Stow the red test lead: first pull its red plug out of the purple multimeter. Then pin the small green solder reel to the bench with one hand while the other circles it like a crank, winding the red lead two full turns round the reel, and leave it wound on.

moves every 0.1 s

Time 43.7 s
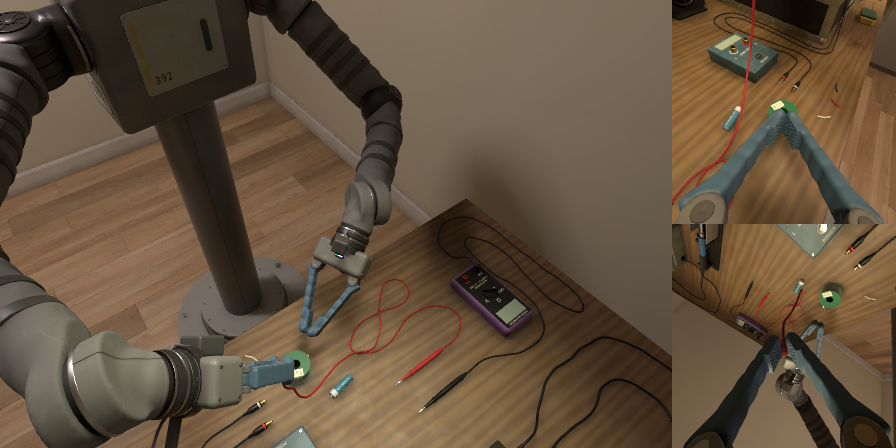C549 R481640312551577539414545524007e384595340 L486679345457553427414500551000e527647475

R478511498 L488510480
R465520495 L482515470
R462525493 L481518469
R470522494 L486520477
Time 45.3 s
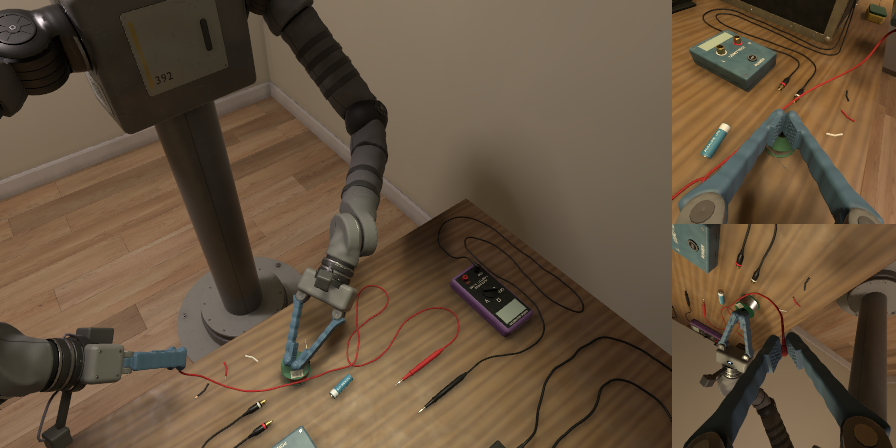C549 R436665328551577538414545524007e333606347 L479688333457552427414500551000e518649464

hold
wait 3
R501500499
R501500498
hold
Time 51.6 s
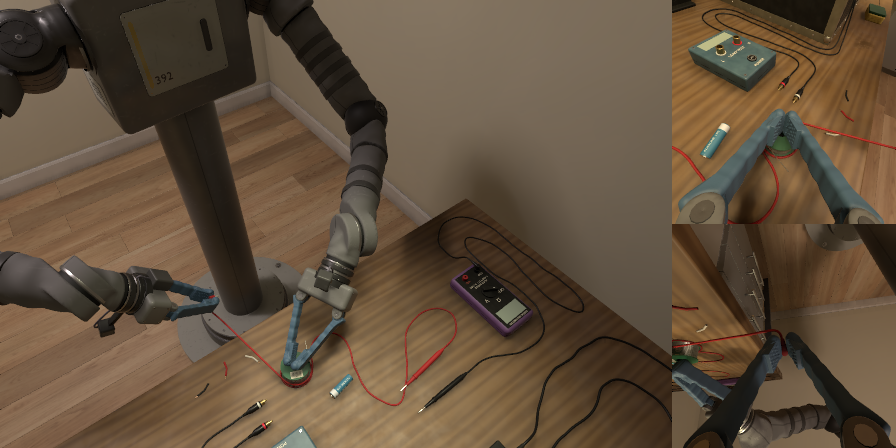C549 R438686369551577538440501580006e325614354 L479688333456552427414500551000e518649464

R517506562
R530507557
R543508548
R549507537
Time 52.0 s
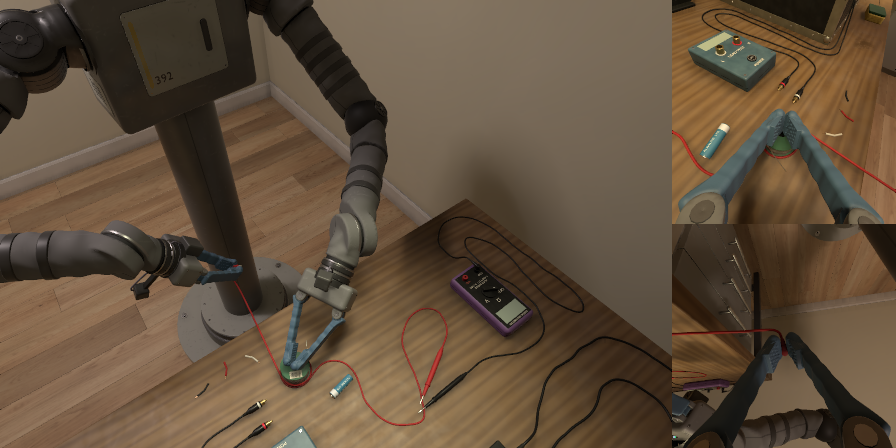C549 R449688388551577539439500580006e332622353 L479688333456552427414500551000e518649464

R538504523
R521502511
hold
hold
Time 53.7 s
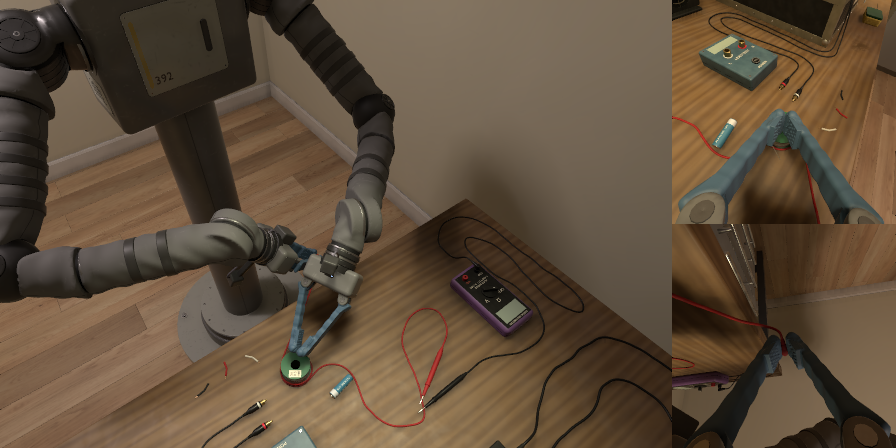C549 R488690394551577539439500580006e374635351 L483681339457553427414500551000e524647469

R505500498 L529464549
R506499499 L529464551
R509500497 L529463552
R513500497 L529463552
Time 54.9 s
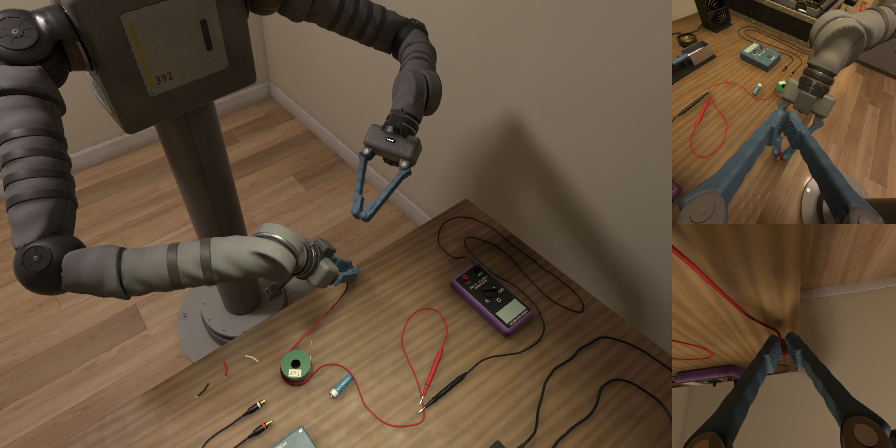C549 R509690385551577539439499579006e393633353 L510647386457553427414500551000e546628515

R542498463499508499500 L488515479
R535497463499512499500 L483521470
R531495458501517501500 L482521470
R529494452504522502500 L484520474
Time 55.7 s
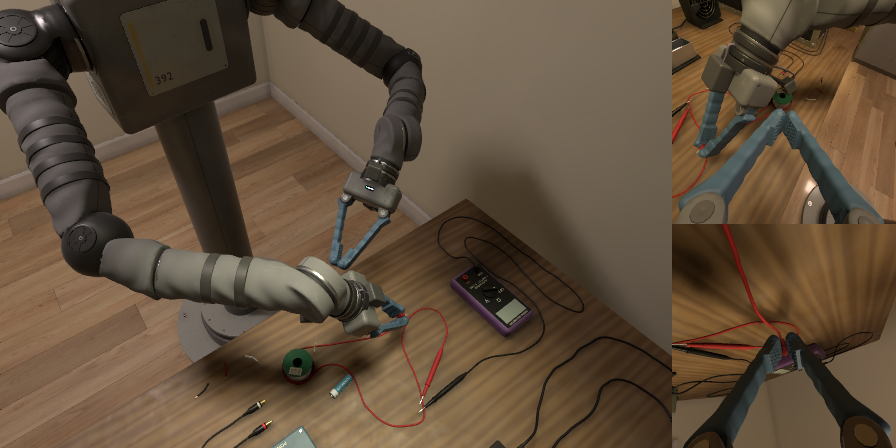C549 R530686355560577523482485597007e410628357 L499662366456553427414500552000e540638495

R506497472510522503500 L471535451
R503498475509519503500 L470536450
R502498477508517502500 L470537449
R502497478508516502500 L471536449
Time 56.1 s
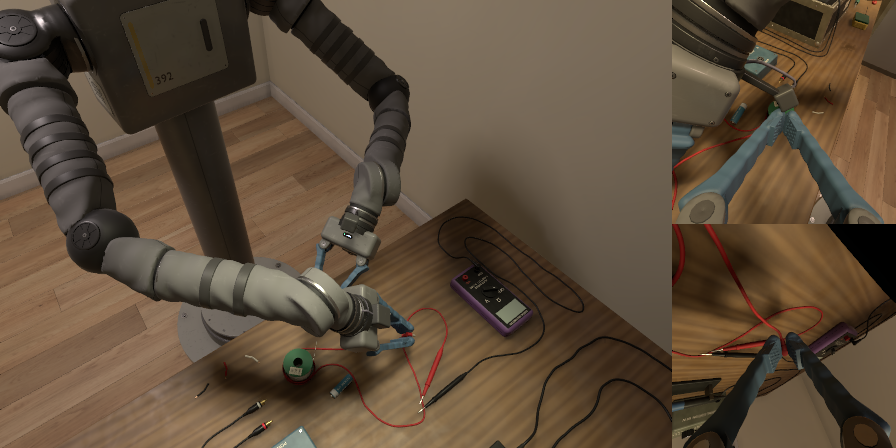C549 R532685345562577517507473596007e412627358 L488674349456553427414499552000e531645478

R501497475509519502500 L472535452
R499497471511521503500 L476534458
R499497476509519502500 L484530472
R499498483506513501500 L493523486
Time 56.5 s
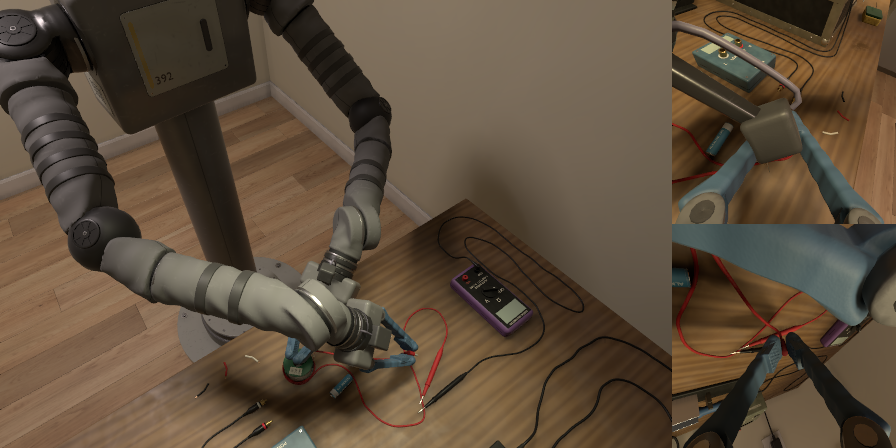C549 R531684336563577512529462588007e413626358 L479686334456553427414500552000e519648464

L499514496
R500500497501502500500
hold
L501507501
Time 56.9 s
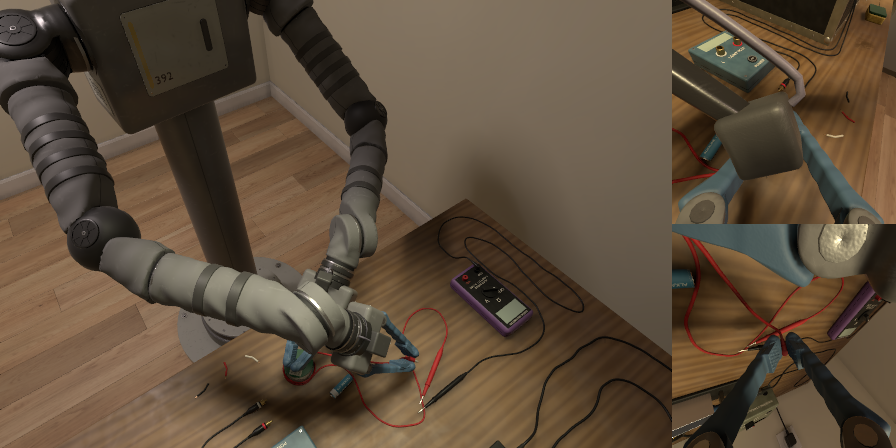C549 R531684334564576510534460585007e412626358 L479688333456552427414500551000e518649463

hold
R500500500
hold
R498499494503504501500
R496498483507512501500
R492497470512522502500
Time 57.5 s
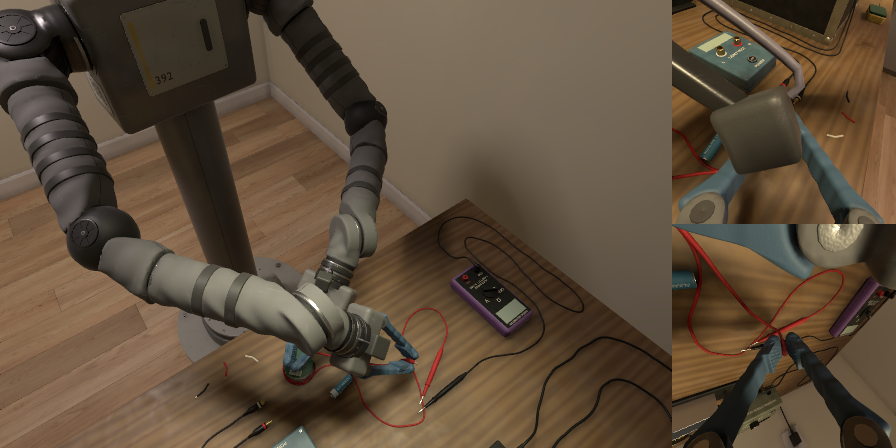C549 R531684333564577510538458582007e412626358 L479688333456552427414500551000e518649463

R487497461517530502500
R482498456520535502500
R477499453522537501500
R472500454523537501500
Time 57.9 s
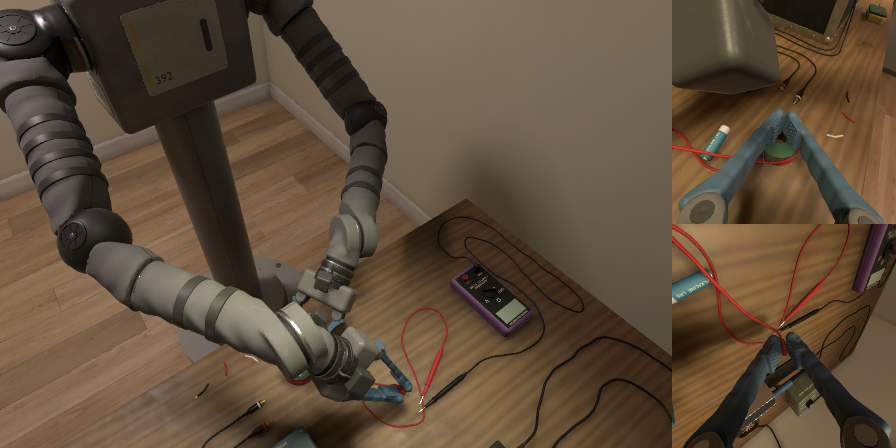C549 R525683318564577502566444550007e409625356 L479688333456552427414501551000e518649463

R469501458523537501500
R467501464524536501500e479506493
R466502470525536501500
R465502474526535500500
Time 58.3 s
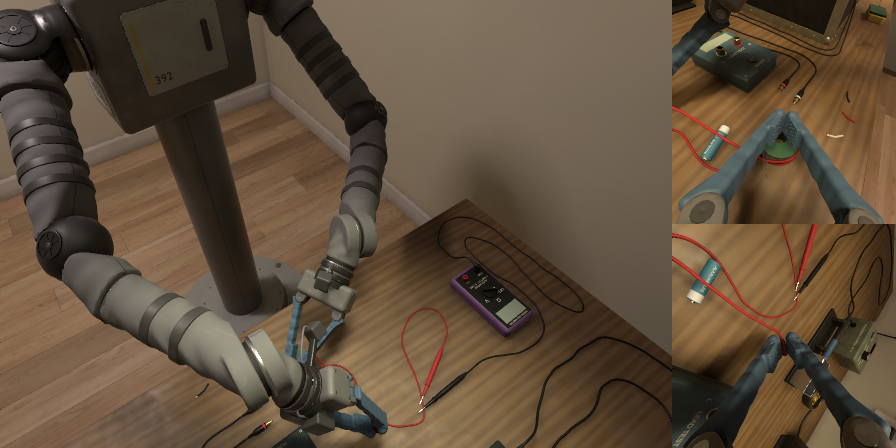C549 R514683305563577496577437500007e402626353 L479688333456552427414501551000e518649463

R464502478527535500500
R463502483527535499500
R462502487527535499500
R462502490526535499500
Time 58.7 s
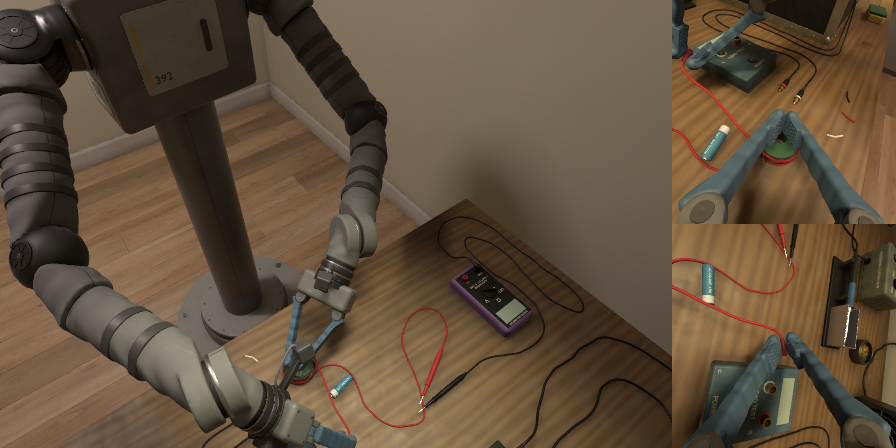C549 R501683299562578494565444449007e392629351 L479688333456552427414500551000e518649463

R462502494526535499500
R463502498526536499500
R465502501525537499500
R467502504524537498500
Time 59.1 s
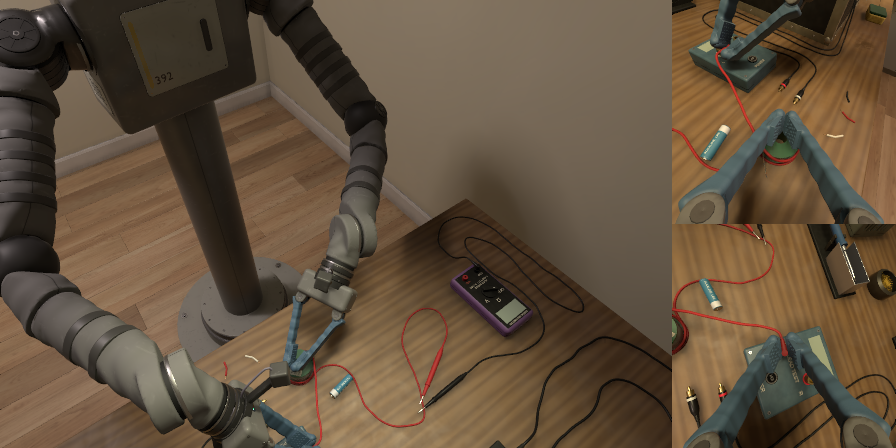C549 R488684298561579492534465413007e379633350 L479688333457552427414500551000e518649463

R468502507523537498500
R466503510523537497500
R464502512522536497500
R459505516518527498500
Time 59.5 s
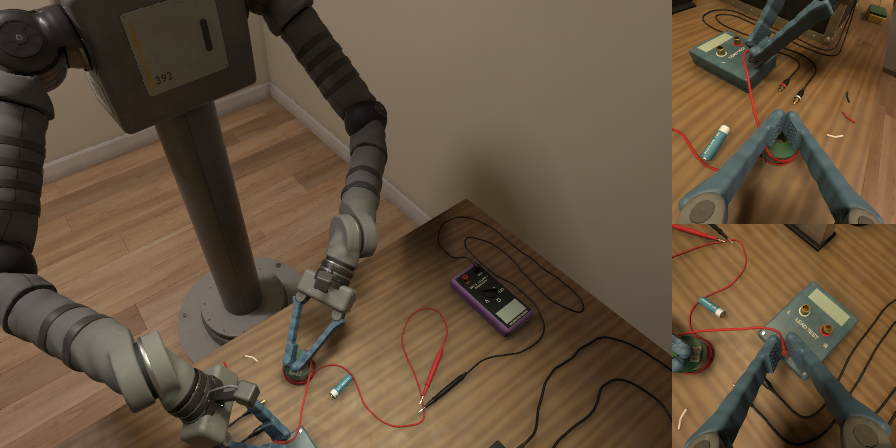C549 R476684301559580486490490401007e366638353 L479688333457552427414500551000e518649463

R452510522511512499500
R451515528505499500500
R455517532502492501500
R465516534501489501500
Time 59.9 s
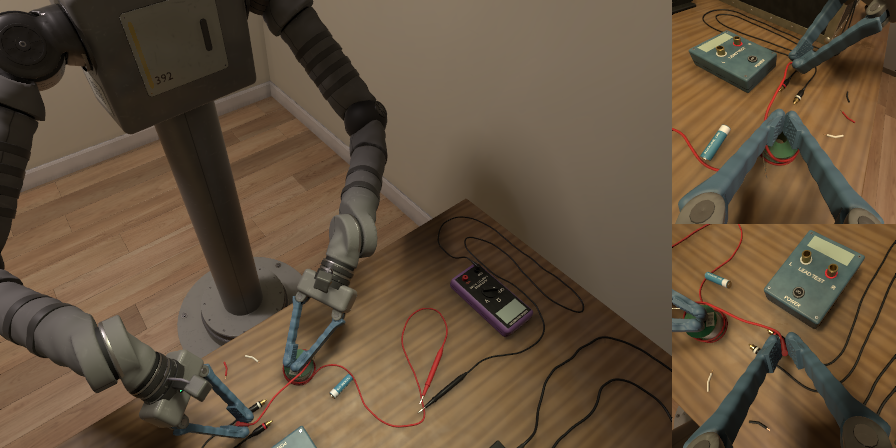C549 R459688310558581489482499402007e348641357 L479688333457552427414501551000e518649463

R475515533500488500500
R483514531500489500500
R490512527501490500500
R494509519501493500500
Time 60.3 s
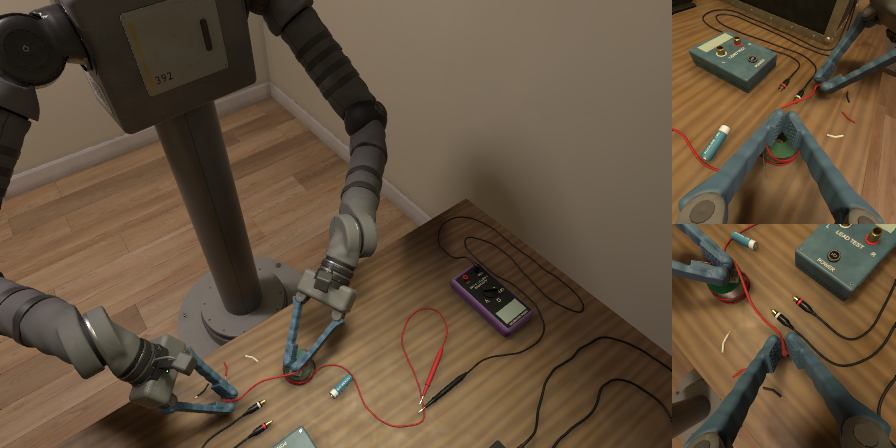C549 R452693321559581496495499400007e339641361 L479688333457552427414501551000e518649463

R498505511
hold
hold
hold
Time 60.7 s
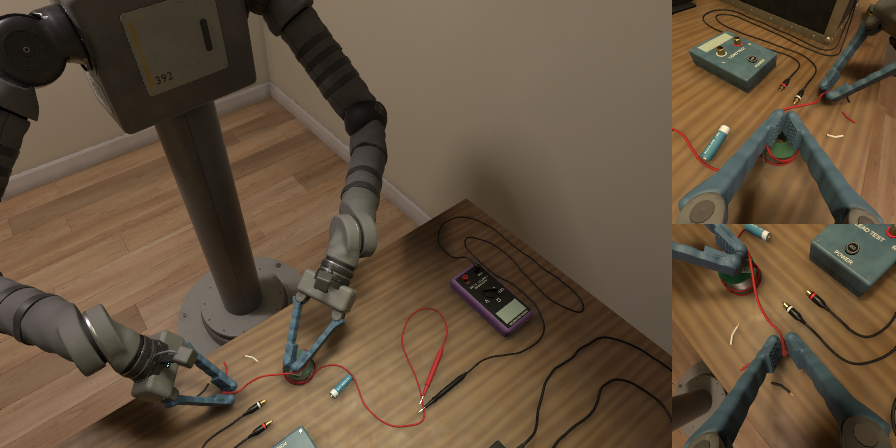C549 R452694324559581499498500400007e338641361 L479688333457552427414500551000e518649463

R507500501500505500500
R514501503500510499500
R521501506500516498500
R522500506499518498500
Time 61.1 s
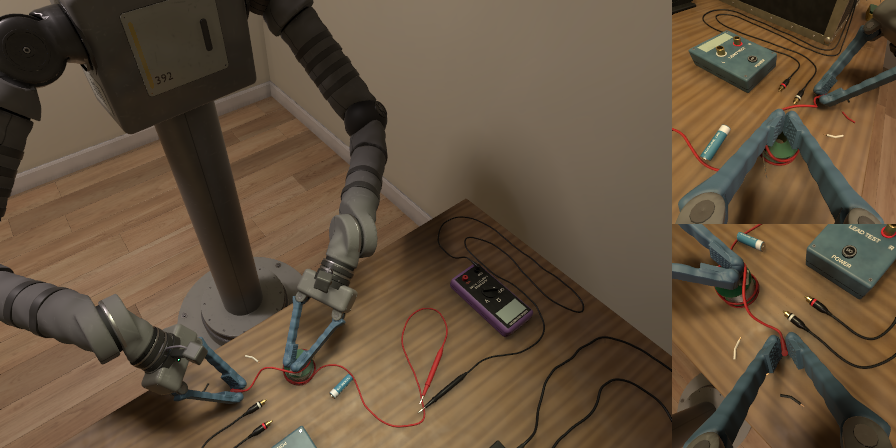C549 R456695325559580492486500401007e340644362 L479688333457552427414500551000e518649463

R521499505499516498500
R517500504499513498500
R511500502500508499500
hold
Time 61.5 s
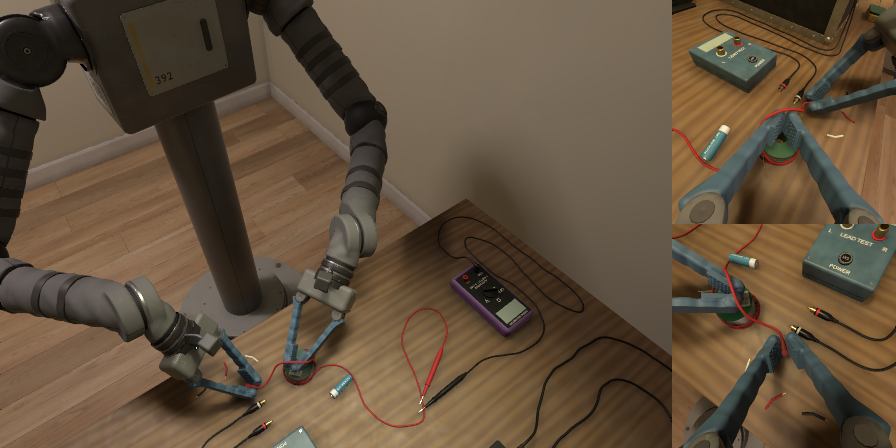C549 R462694327559579482472500404007e344649365 L479688333457552427414500551000e518649463

hold
hold
L501502500
R500501500 L501498500501500500540
R502501500 L503497499501500500540
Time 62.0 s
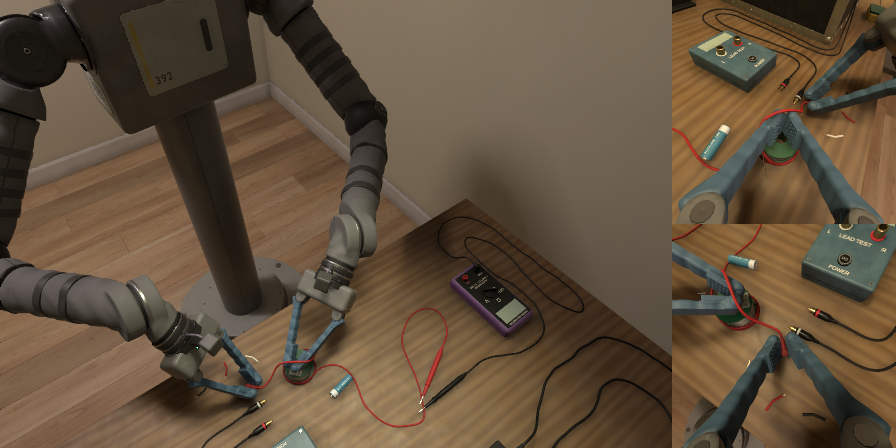C549 R462694326559579482471500404007e345649365 L479688333457553427414500551000e518649463

R504500501 L504497499500500500540
R507500502 L504498499500500500540
R507500502 L502499500500500500537
hold
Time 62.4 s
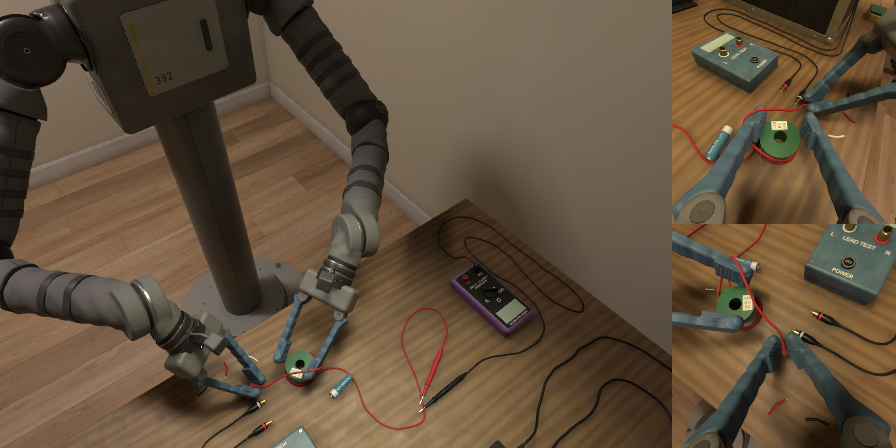C549 R464695327559579482471500404007e347650365 L480687332457553427414500551046e518648463

R502500500
hold
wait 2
R500500500
hold
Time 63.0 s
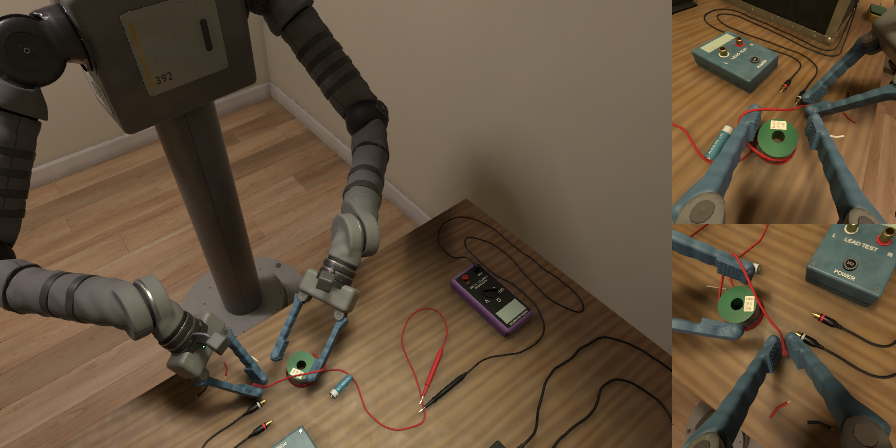C549 R465695327559579482471500404007e347650365 L480687332456553427414500551060e518648463

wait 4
R499500501
hold
hold
R500500500
hold
R501499500
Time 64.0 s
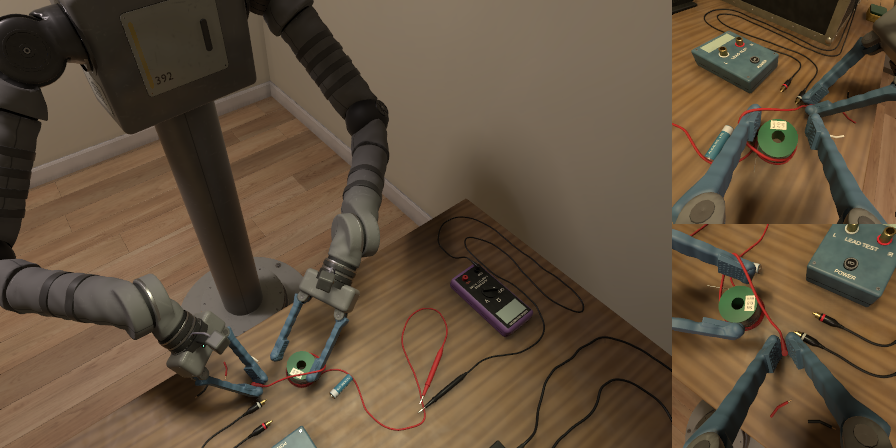C549 R464694327559579482471500404007e347650365 L480687332456553427414500551060e518648463

R505497501
R509495502
L502500499
R505497501 L504501499
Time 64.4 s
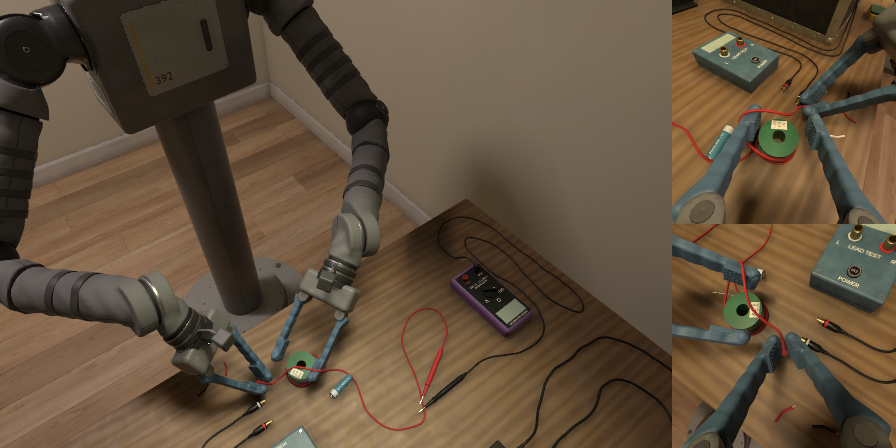C549 R467693328559579482471500404006e349650364 L480687332457553427414500551060e518648463

R501499500 L504504500
R500500500 L503507501
R498502499 L502509503
R495503499 L502510503
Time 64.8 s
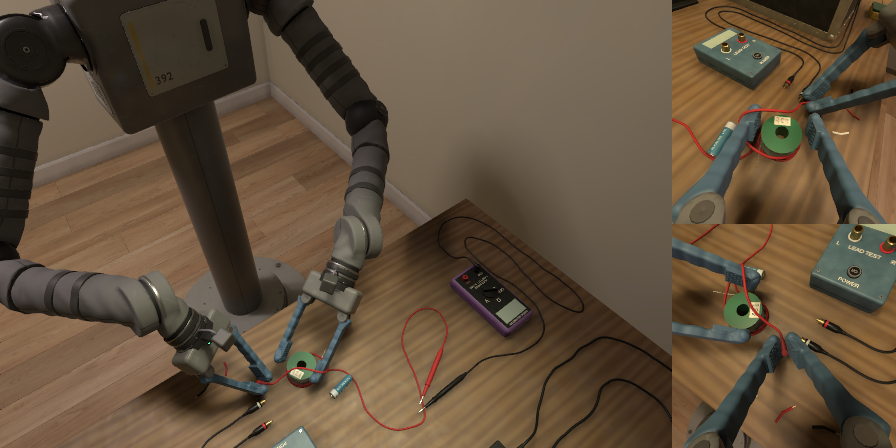C549 R467693328559579482471500404006e349650364 L481689333456553427414500551060e518649463

R493504499 L502509503
R493503499 L502508503
R495502499
hold
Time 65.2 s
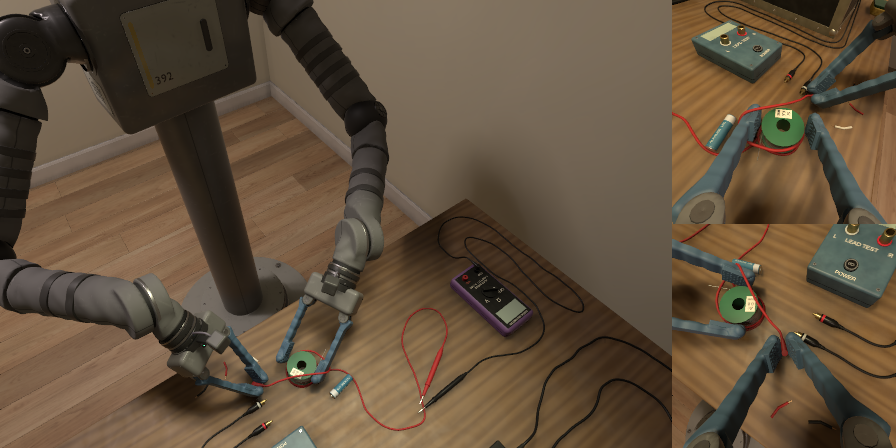C549 R465694327559579482471500404006e347650365 L482692334456553427414500551060e518650464

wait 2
L502501502500500500497
L503502505
L504503507500500500496
L505503508500500500504
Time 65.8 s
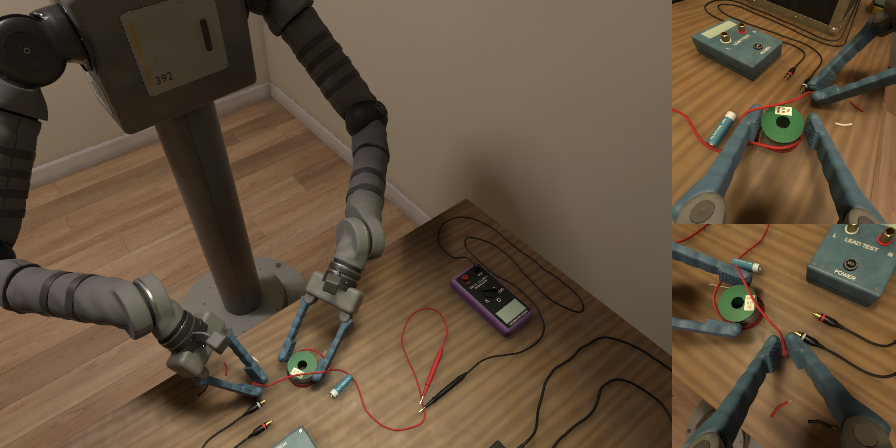C549 R464694327559579482471500404006e347650365 L482692335456553427414500551056e518650465

L505503508500500500509
L505504508500500500490
L505504506500500500490
L504504504501499500509
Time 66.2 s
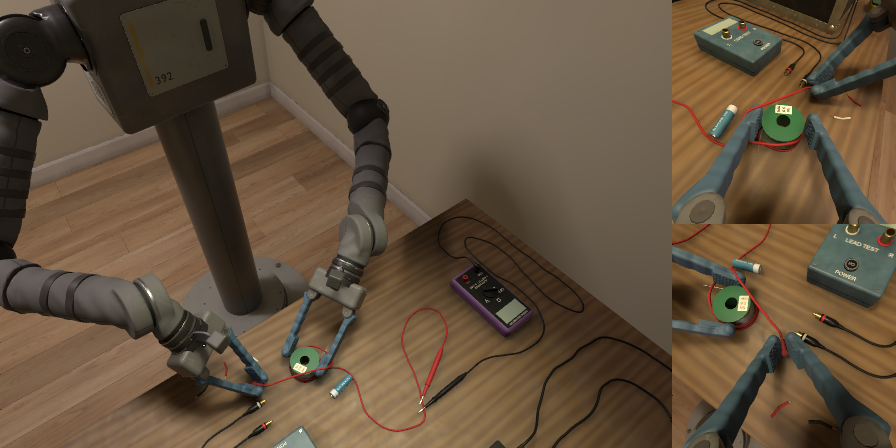C549 R465694327559579482472500404006e347650365 L483692337456552427415500552056e519650467

R499501499
hold
L502502501
L502502501500500499500
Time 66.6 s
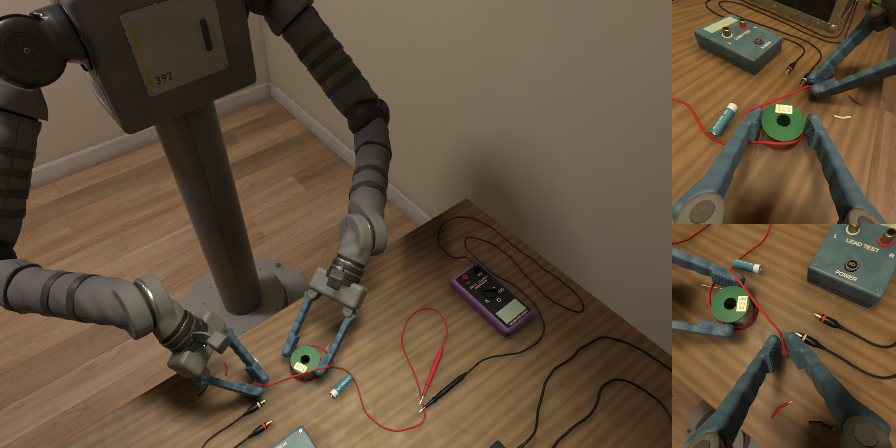C549 R465694327559579482472500404006e347650365 L484693337456553427414500551056e519650468

hold
hold
L502502501500499500500
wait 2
R499497497501498502500
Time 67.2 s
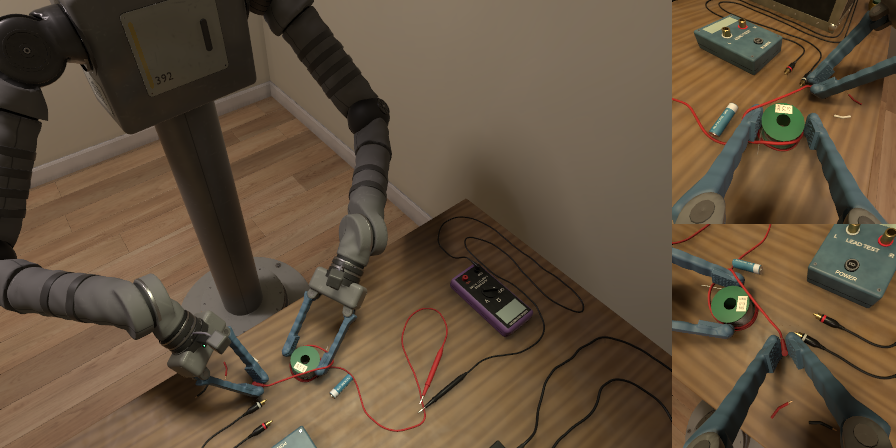C549 R465694327559579483472500404006e347650365 L484693337456553427414500552056e519650468

R500493494501494504500
R503492487501487504500
R506495480500482502500
R511498474500478501500
